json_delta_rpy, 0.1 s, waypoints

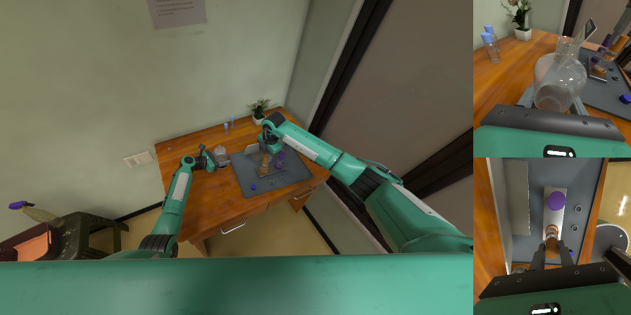R 637 -153 127, -1 -1 -100, -85 -53 1, 27. L 700 52 48, 49 -79 -36, -85 -53 0, 59. Base. Head -1 52. Camera 131 -2 776, 62 -1 -79, -2 -100 0

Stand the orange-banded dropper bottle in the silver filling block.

{"right": {"position": {"x": 0.1, "y": 0.2, "z": -4.4}, "grip": 0.19}, "left": {"position": {"x": -0.7, "y": -0.2, "z": 0.6}, "rotation": {"roll": 0.1, "pitch": 0.2, "yaw": 0.1}, "grip": 0.48}, "head": {"pan": -0.6, "tilt": -0.7}}
